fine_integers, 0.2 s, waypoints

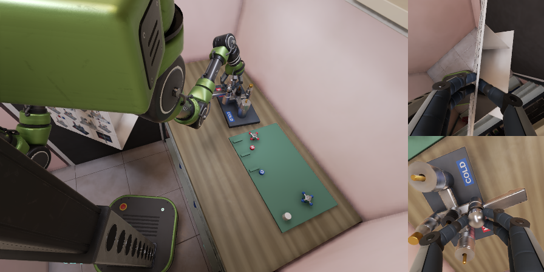R 602 -471 996, -2 3 -100, -5 100 3, 22, tips 0 -20 145, 12 19 146, -12 19 147. L 406 223 1072, -4 28 -96, 94 -32 -13, 0, tips 0 7 144, 12 -6 146, -12 -7 146. Base. Camera -175 -321 1671, 56 -4 -82, 5 -100 8
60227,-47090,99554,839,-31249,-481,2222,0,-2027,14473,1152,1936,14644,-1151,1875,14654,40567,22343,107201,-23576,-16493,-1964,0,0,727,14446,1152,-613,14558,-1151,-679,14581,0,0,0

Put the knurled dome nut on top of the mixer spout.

60198,-47123,99453,842,-31243,-483,2481,0,-2231,14474,1151,2141,14646,-1152,2079,14656,40548,22312,107319,-23580,-16498,-1976,0,0,-1735,12991,1152,1593,13254,-1152,1662,13236,12,-5,0
